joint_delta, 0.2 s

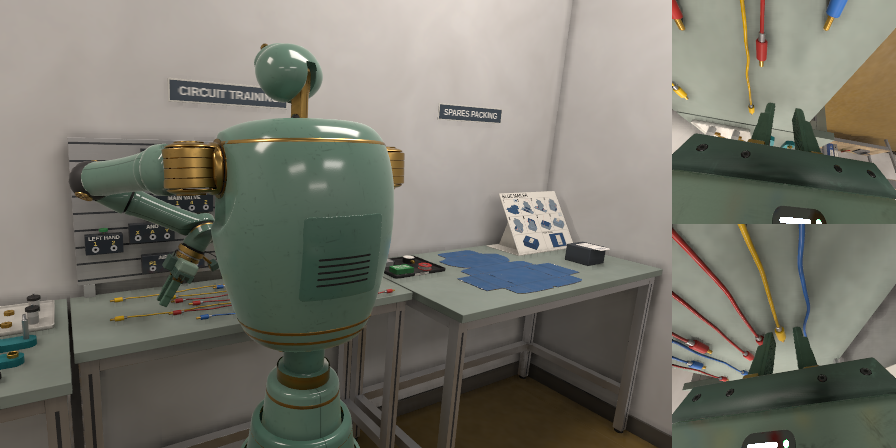R joints 91 20 -128 82 -132 94 -48, 484 -253 23, 1 -52 -86, 100 0 1, 26. L joints 88 36 -122 125 -154 116 -33, 317 255 66, 0 50 -86, -100 1 0, 26. Torso joints 354. Base. Camera -887 467 523, 84 -51 -20, -51 -86 5

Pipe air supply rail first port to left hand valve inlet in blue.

R531523497527507509485500 L497462519457522502489500 B500500500
